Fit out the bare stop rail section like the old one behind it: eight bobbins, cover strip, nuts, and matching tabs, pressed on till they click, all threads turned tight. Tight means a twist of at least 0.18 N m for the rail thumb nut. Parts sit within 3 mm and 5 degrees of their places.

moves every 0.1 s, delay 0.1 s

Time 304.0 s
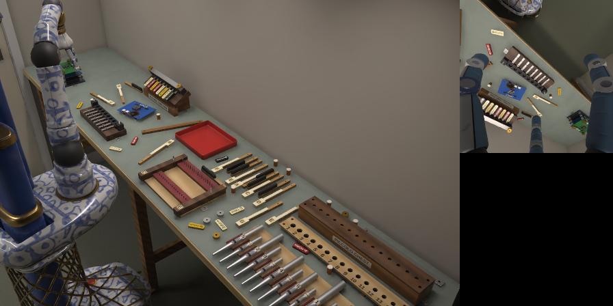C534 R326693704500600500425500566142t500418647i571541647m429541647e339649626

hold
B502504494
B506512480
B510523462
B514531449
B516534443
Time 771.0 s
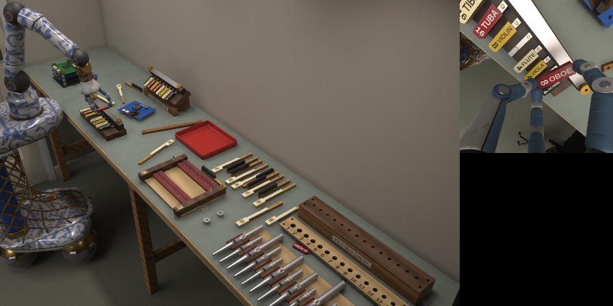C534 R337754723510600502587492451039t500493647i557533649m493505647e266649745

R471518511
R486524506
R495525502
R498521501500500500500
R499512500
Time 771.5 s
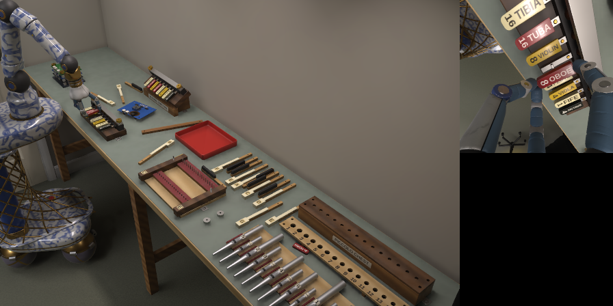C534 R325764728510599503592492462039t500493647i557533649m493505647e261648746

hold
hold
R500500500
R500501501500501500500
R500501501500502500500
R500502501500502500500
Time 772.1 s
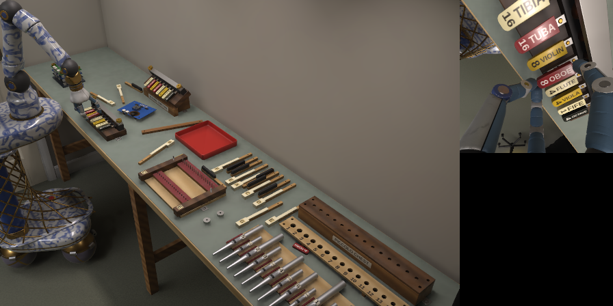C534 R325767729510599503592492462039t500493647i557533649m493505647e263648746

R500503500
R500504500
R500504500
hold
R500501500
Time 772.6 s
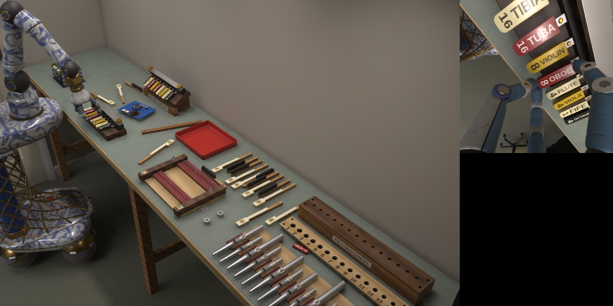C534 R325769729510599502591492460039t500493647i557533649m493505647e265649746

Rt500499500m501498500
Rt500498500m501497500
Rt500492499i502501500m495501500
Ri504502500m495505500
Rt500493498i506503499m496507500
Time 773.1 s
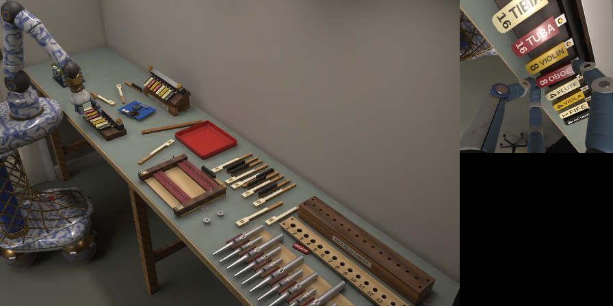C534 R325769729510599502591492460041t500490647i556533649m492503647e265649746

Rt500492500i505502499m495505499
Rt500496501i501500499m495503500
Ri499499499m496501500
hold
Ri499499499
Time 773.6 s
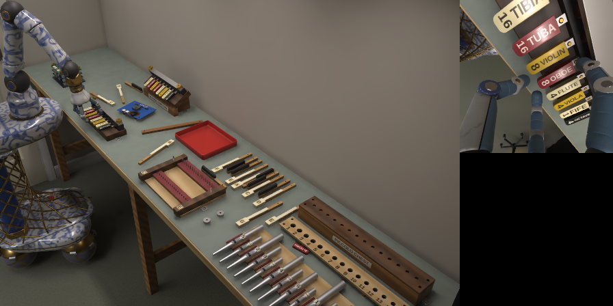C534 R325769729510599502591492460056t500481647i560535648m484510647e265649746

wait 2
R500489500
R500478500
R500475500
R500479500
R500488500
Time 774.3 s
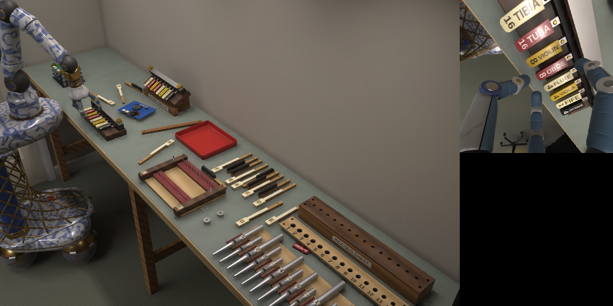C534 R325762729510599502591492460055t500481647i560534647m484510647e259647747

R500496500
hold
hold
Rt500504500i493496500m503498500
Ri486492502
Ri486492502
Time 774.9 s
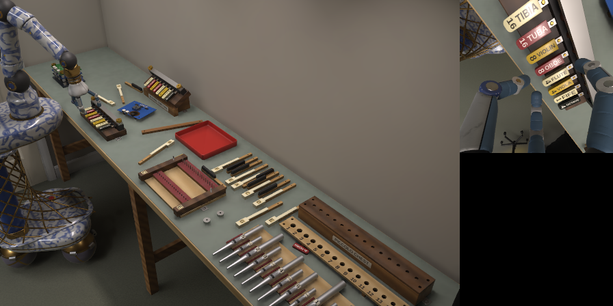C534 R325759729510599503591492460054t500481647i559534647m484510647e257647747

Ri488493501m501499500
Ri489494501
Ri489494501
Ri490495501
Ri490494500
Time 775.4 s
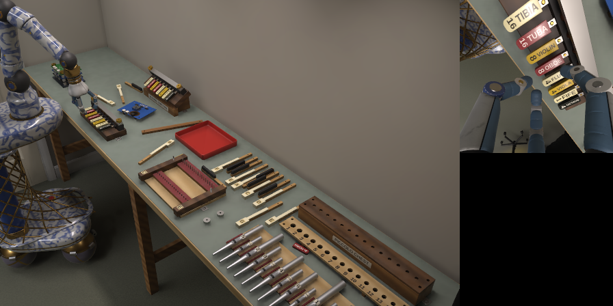C534 R325759729510599503591492460035t500485647i540523649m487508647e257647747

Ri490494500
Ri490494499
Ri490494499
Ri490494499
R502500499t500503500i493496498m502499500
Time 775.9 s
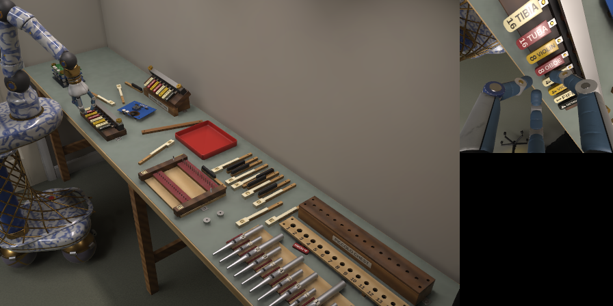C534 R325759729510599503591492460024t500485647i526515649m487508647e257647747

R508500495500500501500t500505500i491495498m504497500
R514501490500500502500t500505500i492495498m504497500
R522502484499500502500t500505500m505497500
R527502481499500502500t500506500i495497500m505498500
R530502479499500503500t500506500i496498500m505498500
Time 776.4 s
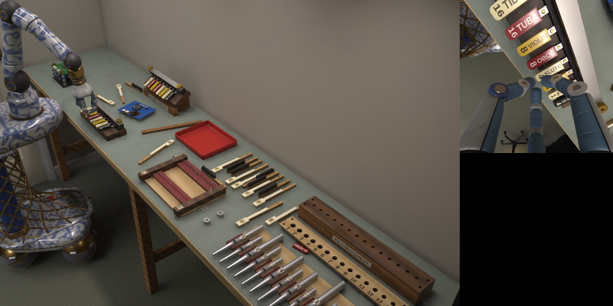C534 R330759725508600502591494460008t500490647i514508647m490505647e264649746

R531502478499500503500i496498500m505497500
R530502479499500503500i495497499m504497499e530513488
R527502481499500503500i495497500
R521502485i495497500
R515501490499500501500i495497500
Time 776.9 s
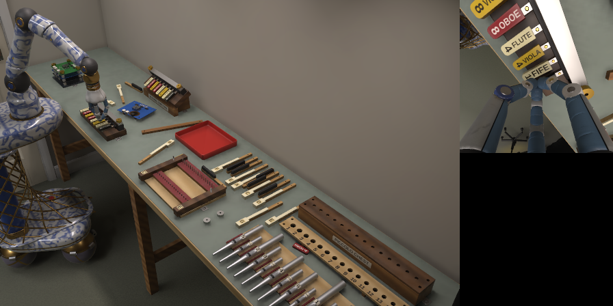C534 R346760713501600501592500460000t500493648i509505647m494505648e282655740

R507500494t500505497i496498497m506496496
R502500498m506496497
hold
Rt500506497i495497497m507495496
hold
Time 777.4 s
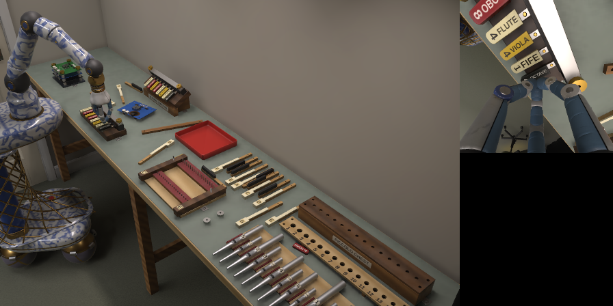C534 R350761710500600500592500460000t500494647i508504647m494504648e286658739

R500505501
R500511501t500505497m507496496
R500513501m506496496
R500511501
R500509501
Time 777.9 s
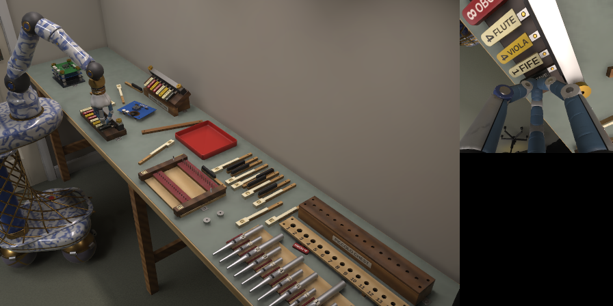C534 R350765710500600500592500460000t500494647i508504647m494504648e288659738

R500508500
R499508500t500504498
R500510500t500513493i484491490m517490489
R500510500t500522486i474485480m527484479
Rt500526482i470483474m531481472
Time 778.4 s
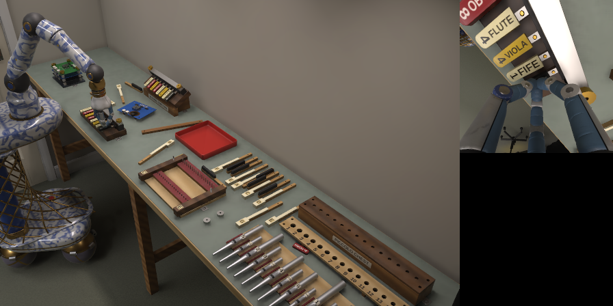C534 R350767710500600500592500460000t500494647i507504646m495504647e289659738

R500509501
Rt500526483m531481473
R500508501
R500503501
R500497502
R497494505
R493494508m531480472
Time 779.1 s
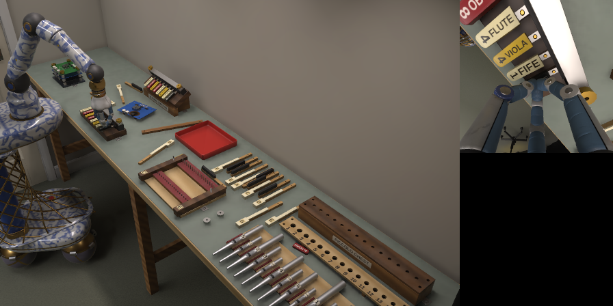C534 R350767710500600500592500460000t500496646i506504646m496504647e288659738

R490496513
R489499515
R493502510
R497505503
R500507500
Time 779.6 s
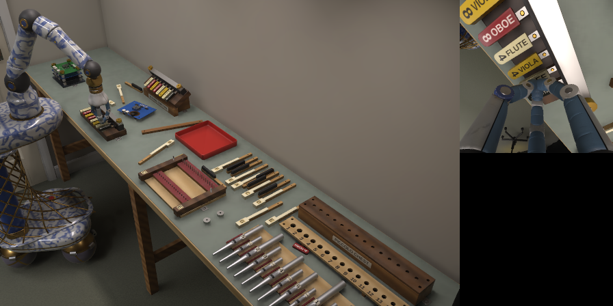C534 R346765716500600500592500460000t500495646i506504646m496504647e284656741

R500508500t500523484i474485477m528482475
R500509501i474485478
R500511501t500525482i471483474m530481472
R500511501
hold
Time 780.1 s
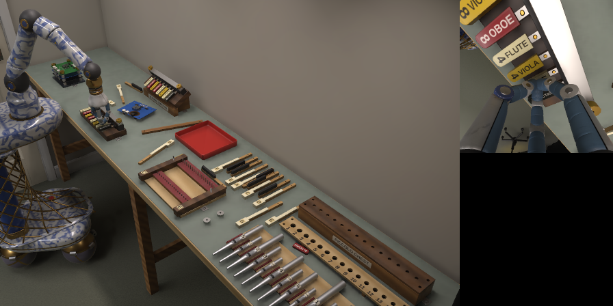C534 R346767716500600500592500460000t500495646i506503646m496504646e285657741

Rt500525483
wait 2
R501504500
R500498501
R497495504
R493494508
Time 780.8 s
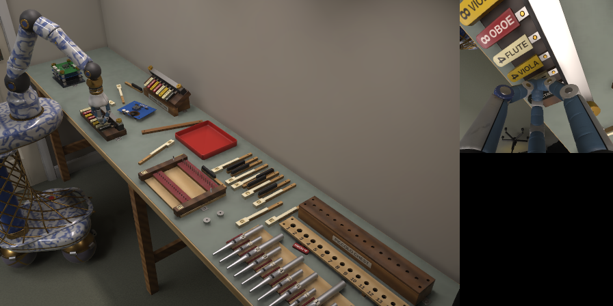C534 R346766717500600500592500460000t500495646i506503646m496504646e285657741

R490496513
R489499515
R493502509
R498505503
R500506501
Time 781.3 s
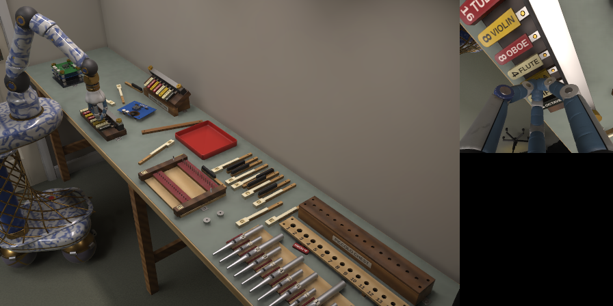C534 R341766722500600500592500460000t500495646i506503646m496504646e280654743

R500505500500501500500t500523485i474485478m528482476
R500504500500504500500
R500504500500506500500t500525482i471483474m530480472
R500505500500505500500
R500507500
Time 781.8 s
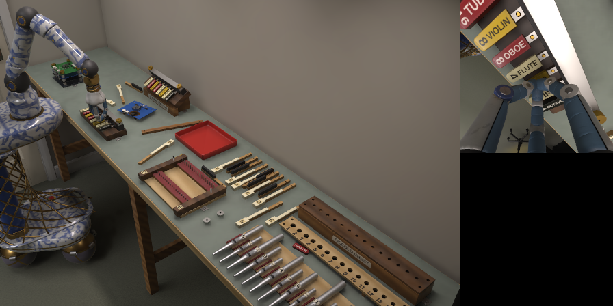C534 R341767722500600500589500455000t500495646i506503646m496504646e281654744

R500510500
R500512500t500525483
hold
hold
R500505500m530480473
R500499501
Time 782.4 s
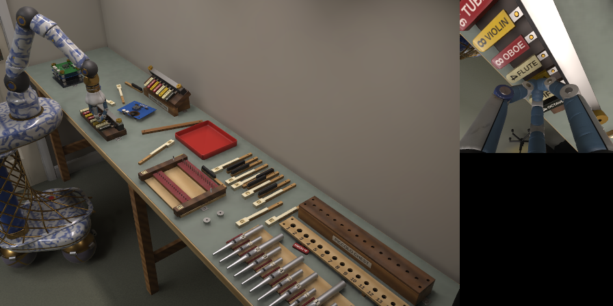C534 R341767722501600500589499454000t500496646i506503646m496505646e281654744

R497495504501498500500
R493494508500497500500
R490496513500496500500
R489499515500496500500m531480472
R493502509500497500500
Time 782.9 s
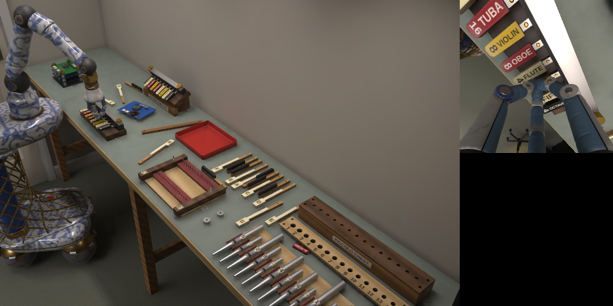C534 R339765726500600500591500458000t500495646i506503646m496504647e277653745

R497506503
R500508500
R500508500t500523484i474485477m528482475
R500510500t500526482i471484474m530481472
R500512500
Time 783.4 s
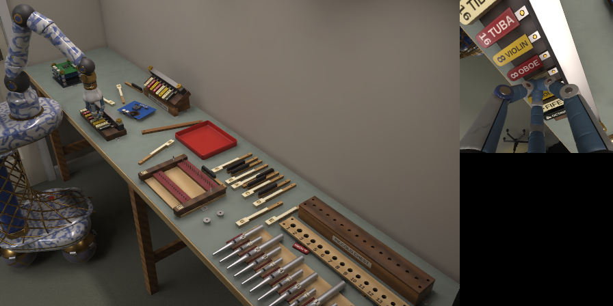C534 R337767728501600500592500460000t500495646i506503646m496504647e277652746

hold
hold
R501505500
R500499501
R497495504
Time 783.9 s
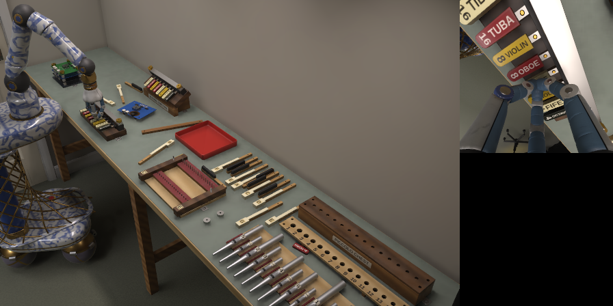C534 R337767728500600500592500460000t500495646i506503646m496504646e277653746

R494494508
R490496513
R489499515
R492503510
R498505504
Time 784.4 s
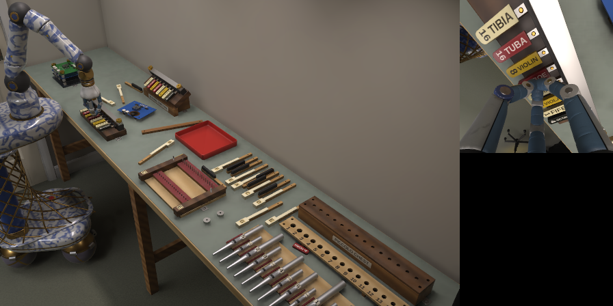C534 R333765734500600500592500460000t500495646i506503646m496504647e272651747

R500507500
R500508500t500520487i477487482m524484480
R500510500
R500512500t500525482i471483474m530480472
Rt500525483
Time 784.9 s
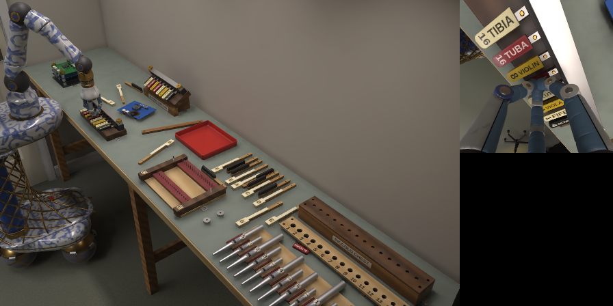C534 R332767734501600500592500460000t500495646i507503646m496504646e273651748

Rm530480473
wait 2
R500504500
R500498501
R497495504
R494494508m530480472
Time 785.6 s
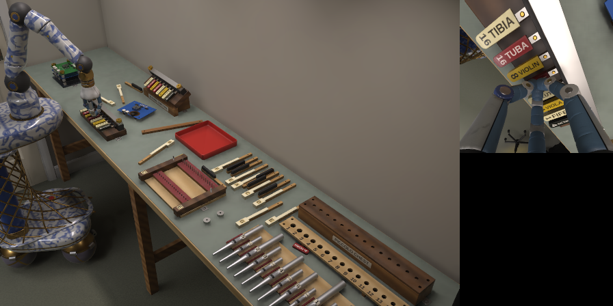C534 R332767735500600500592500460000t500495646i506503646m496504647e272651748

R490496512
R489499515
R493503510
R498506503
R500507500
